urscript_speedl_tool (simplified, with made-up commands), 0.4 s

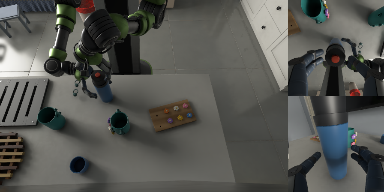R -186 661 372, 76 17 -62, -63 1 -77, 76, tips 0 -47 145, 12 46 146, -12 46 147. L -176 536 361, 0 100 -1, -100 0 10, 63, tips 0 40 145, 12 -39 147, -12 -40 147. Base. Camera 1501, 1 89 45, 100 -2 0

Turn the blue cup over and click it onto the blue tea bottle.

right: speedl(in_tool([-0.018, 0.087, -0.131, -0.14, -0.12, -0.03]), a=5)
right: rq_move(113)
right: set_thumb([0.000, 0.004, 0.000])
right: set_index([0.000, -0.004, 0.000])
right: set_middle([0.000, -0.002, 0.000])
left: speedl(in_tool([0.139, -0.111, -0.069, -0.15, 0.55, 0.36]), a=5)
left: rq_move(128)
left: set_thumb([0.000, 0.000, 0.000])
left: set_index([0.000, 0.000, 0.000])
left: set_middle([0.000, 0.000, 0.000])
set_base([0.000, 0.000, 0.000])
